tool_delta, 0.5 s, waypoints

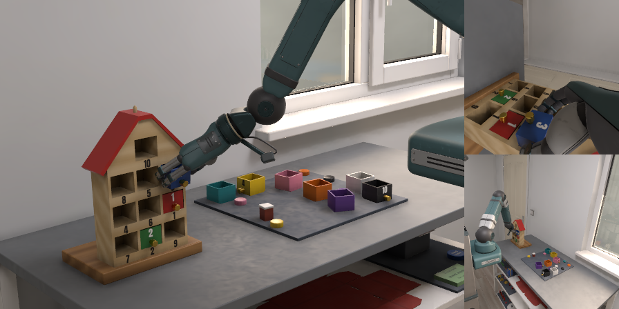R -120 445 1501, -50 62 60, -73 8 -68, 57, tips 15 11 124, 21 84 126, 4 83 126. Base. Camera 638, -1 26 97, 100 3 0

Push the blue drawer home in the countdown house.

R517499479497503502501t500499500i500501500m500501500 B500500500
